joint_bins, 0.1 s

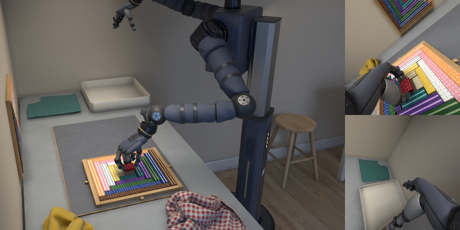R joints 95 12 -71 80 -123 95 -119, 622 4 430, 0 0 -100, 100 0 0, 96, tips 15 -12 123, 21 106 124, 4 106 125, -13 107 122, -28 104 102. L joints -52 25 48 113 31 -51 31, 198 602 57, 1 0 -100, -64 -77 -1, 37, tips 15 -21 124, 24 -72 125, 6 -73 125, -10 -40 63, -21 -39 57. Torso joints 781. Base. Camera -517 1609 804, 43 -81 -40, -88 -47 1

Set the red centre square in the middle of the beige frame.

128 128 128 128 128 128 128 255 128 128 128 128 128 128 128 128 128 128 128 128 128 128 128 131 129 125 126 123 126 129 58 128 128 128 128 128 128 128 128 128 128 128 128 128 128 128 128 128 128 128
